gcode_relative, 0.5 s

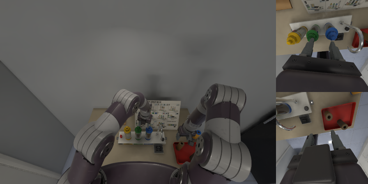R 332 -303 273, 0 0 -100, 0 -100 0, 59. L 436 -44 259, -1 1 -100, -29 -96 0, 52. Base. Camera 24 -1 1015, 71 1 -70, 1 -100 0

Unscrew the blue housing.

T1 G91 G1 X-0.1 Y-0.1 Z0.0
T2 G91 G1 X-0.5 Y-38.6 Z-9.5 A0.0 B0.0 C-3.9 S52.4
